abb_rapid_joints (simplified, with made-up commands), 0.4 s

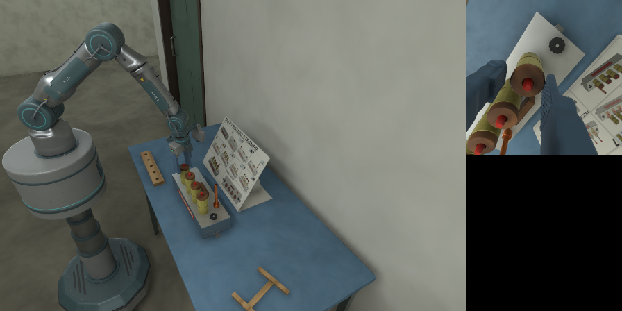R joints 26 44 107 11 25 34, 531 -225 171, 10 4 -99, 94 33 11, 51. Torso joints 341. Base. Camera 203 -1251 1009, 39 70 -60, 88 -48 1
MoveAbsJ [26.3,44.3,107.0,11.0,24.8,34.4], v10, fine, tool0;
g_MoveTo 50.8;
Set_torso [341.0];
Set_base [0.0,0.0,0.0];

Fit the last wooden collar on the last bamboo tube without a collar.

MoveAbsJ [26.1,41.9,106.9,9.3,27.2,36.2], v60, fine, tool0;
Set_base [-0.1,0.0,0.0];
